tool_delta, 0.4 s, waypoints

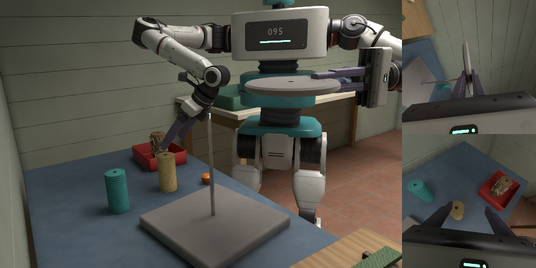R -103 303 976, -56 78 27, 43 -1 91, 100. L 246 98 676, -96 0 -28, 0 -100 0, 16. Base. Camera 461, -1 28 96, 100 5 0

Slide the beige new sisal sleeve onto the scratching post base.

R462465483510499488500 L499501500499500500491 B500500500
